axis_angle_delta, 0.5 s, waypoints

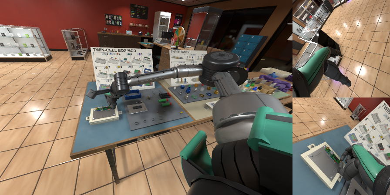R 535 -194 37, 5 1 -100, 100 -4 5, 0, tips 17 36 106, 19 56 108, 6 44 73, -10 40 65, -22 40 59. L 477 359 298, 0 0 -100, -85 -53 0, 96, tips 15 12 123, 21 -106 124, 4 -106 125, -13 -107 122, -28 -104 102. Base. Head -40 30. Camera 130 -59 400, 59 -56 -59, -64 -76 9

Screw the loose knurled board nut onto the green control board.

right position: 0.0 0.0 -0.1; gripper: 0.3; thumb: -0.2 -0.2 0.0; index: 0.3 0.4 0.0; middle: 0.0 0.0 0.0; ring: 0.0 0.0 0.0; little: 0.0 0.0 0.0
left position: 0.0 0.0 0.0
